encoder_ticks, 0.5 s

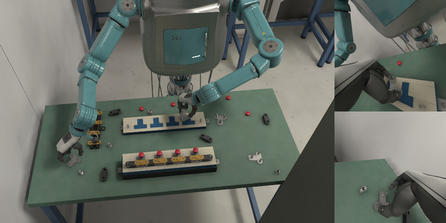R joints 40 38 -21 71 8 -86 72, 541 -516 47, 0 0 -100, 34 -94 0, 34, tips 15 13 124, 16 80 125, 6 43 74. L joints 85 16 -105 87 118 -55 -78, 374 -26 69, 5 -5 -100, 68 74 0, 25, tips 15 -20 124, 15 -74 125, 6 -45 63. Torso joints 369. Base. Camera 1254 -188 1170, -63 6 -78, 10 100 -1
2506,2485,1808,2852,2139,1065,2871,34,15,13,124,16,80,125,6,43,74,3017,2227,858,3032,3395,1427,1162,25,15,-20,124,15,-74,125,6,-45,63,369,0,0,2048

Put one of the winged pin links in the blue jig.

2506,2485,1808,2852,2139,1064,2871,34,15,13,124,16,80,125,6,43,74,2960,2051,898,2782,3416,1267,944,9,14,-31,122,16,-63,123,6,-45,62,369,0,0,2048
